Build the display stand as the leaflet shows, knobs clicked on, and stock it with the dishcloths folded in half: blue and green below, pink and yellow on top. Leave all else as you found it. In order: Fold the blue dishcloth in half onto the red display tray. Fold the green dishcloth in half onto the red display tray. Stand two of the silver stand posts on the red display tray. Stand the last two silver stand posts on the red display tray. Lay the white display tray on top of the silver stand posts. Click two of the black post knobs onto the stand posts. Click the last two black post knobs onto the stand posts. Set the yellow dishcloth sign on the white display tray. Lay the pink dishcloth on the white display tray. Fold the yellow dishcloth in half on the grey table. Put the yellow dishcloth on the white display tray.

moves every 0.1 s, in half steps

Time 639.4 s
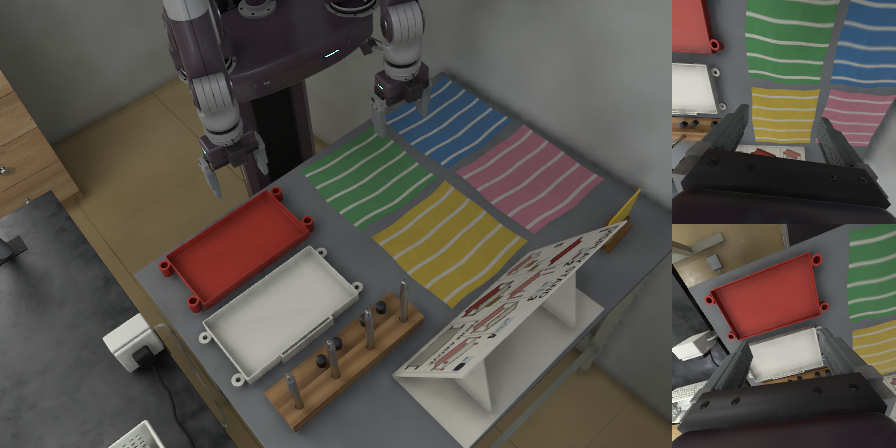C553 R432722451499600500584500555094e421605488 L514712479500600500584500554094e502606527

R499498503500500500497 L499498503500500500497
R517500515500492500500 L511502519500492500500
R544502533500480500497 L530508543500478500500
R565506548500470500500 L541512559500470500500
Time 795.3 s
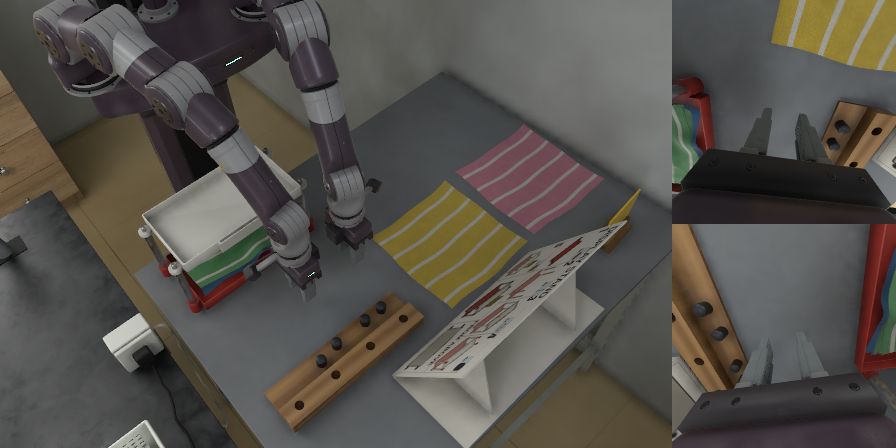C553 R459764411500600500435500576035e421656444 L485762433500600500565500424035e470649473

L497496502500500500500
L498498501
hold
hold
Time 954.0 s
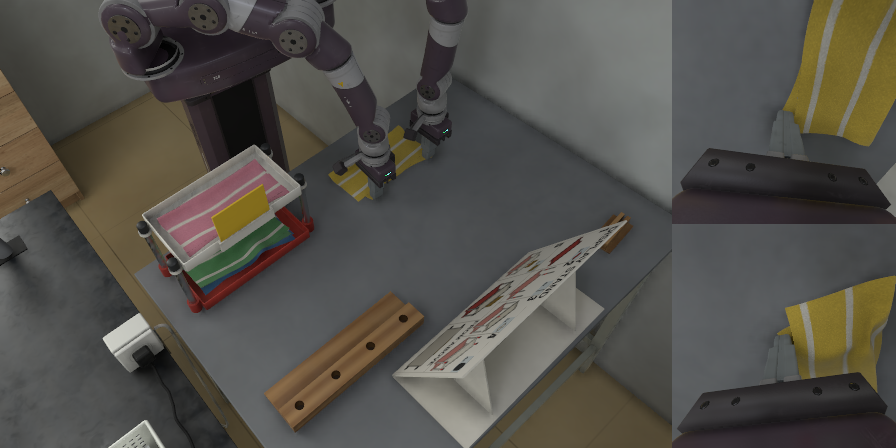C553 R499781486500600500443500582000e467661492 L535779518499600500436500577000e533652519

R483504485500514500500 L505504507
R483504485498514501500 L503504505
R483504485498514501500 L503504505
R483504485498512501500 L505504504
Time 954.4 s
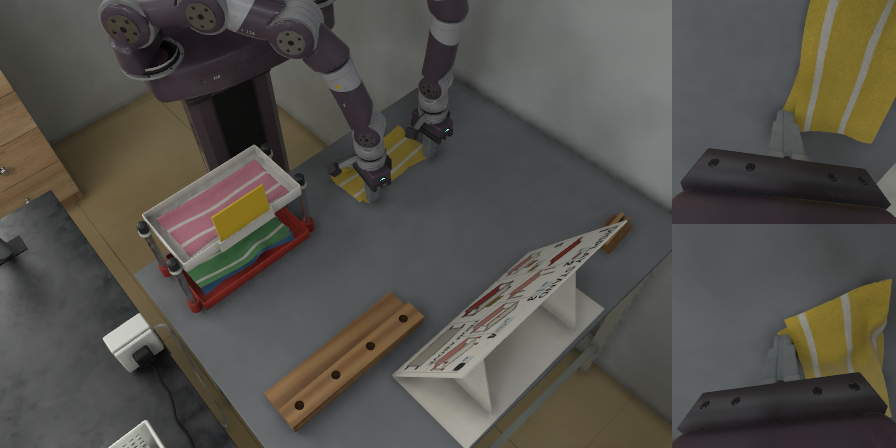C553 R497781484500600500452500588000e466660490 L536779518499600500436500577000e534652520

R483504485500512500500 L506504505
R481504484500514500500
R483506485499514503500 L503506505
R489506491
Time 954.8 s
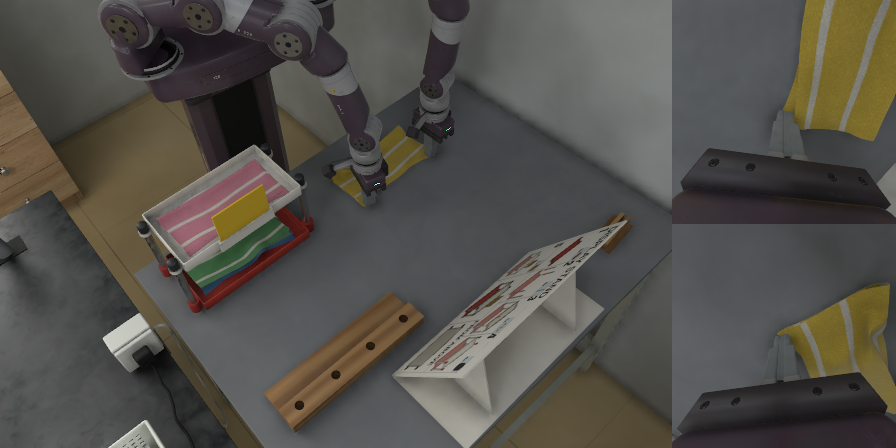C553 R495781481500600500460500592000e466659488 L536779519499600500436500577000e534652521

L502506503
R493504497
hold
R494502499 L501502502
R494488499 L501488502
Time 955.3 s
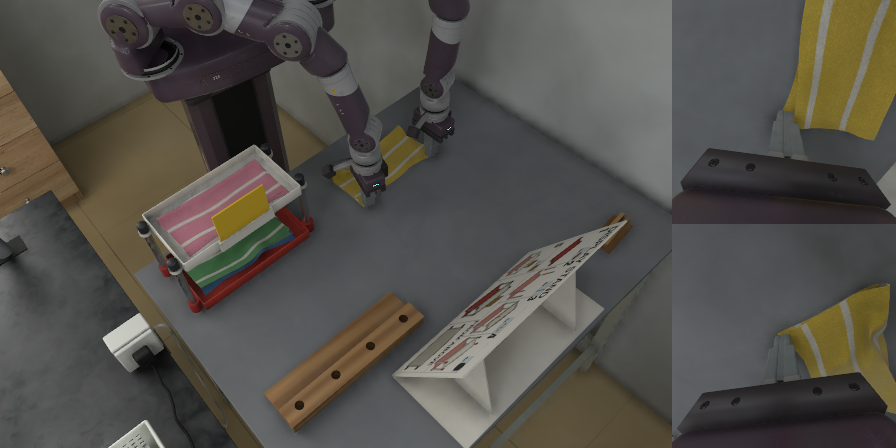C553 R495781481500600500461500592000e466659487 L537779519499600500436500577000e535652521

R493472500 L501472502
R497464499499500498500 L497466499
R492470503499498498510 L492470503500500500510
R481478518500492500500 L480478516
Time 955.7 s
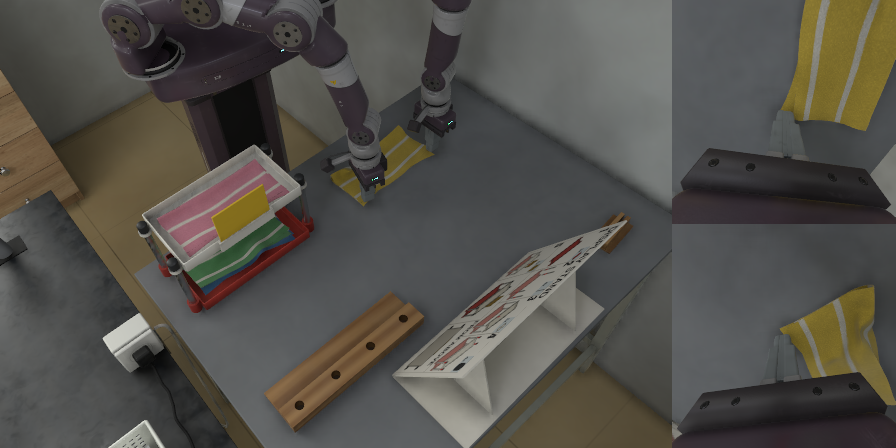C553 R494775481500600500460500592002e465653487 L537773519500600500436500577010e534646521

R469484536500484500516 L467484533500500500509
R458490551500480500500 L451488549
R447494561500478500505 L441492558502500499505
R447498564500480500500 L439496557
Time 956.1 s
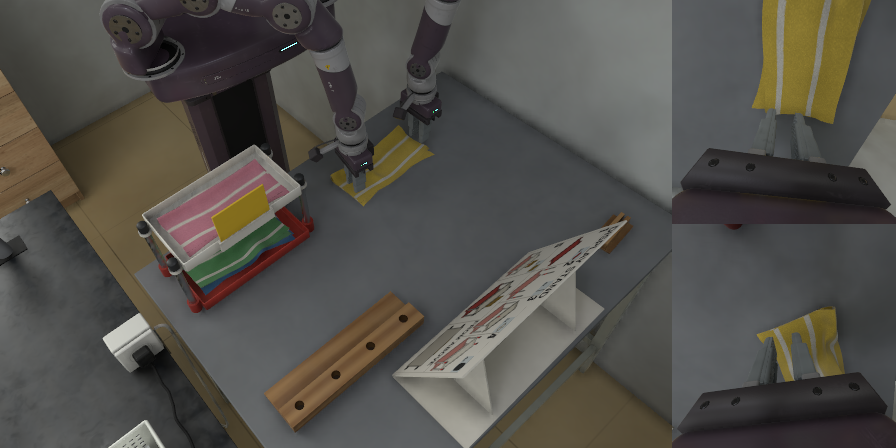C553 R486773490500600500448500586023e465647494 L528771529500600500436500577024e534644526

R451502559501480502506 L443500551500500500505
R453508555501480502500 L446508549
R456512550500482500500 L450510547
R473508531500490500500 L467506530
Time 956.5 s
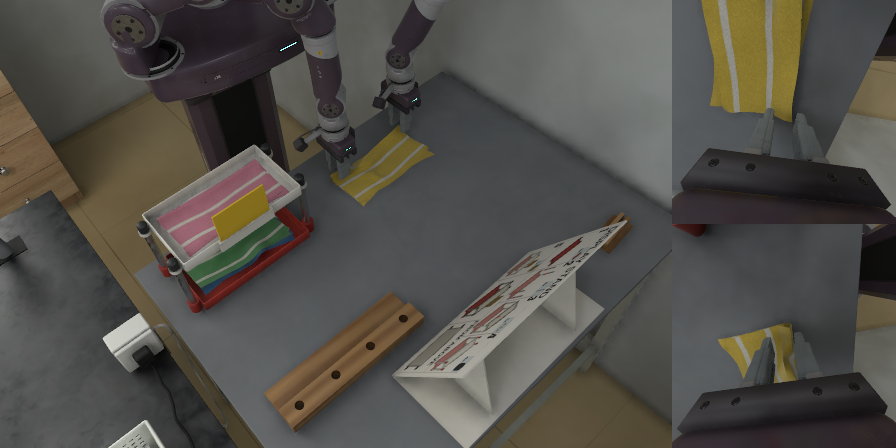C553 R476774502500600500437500577029e464647503 L517772539500600499436500577029e535648535

hold
L496500501
hold
hold
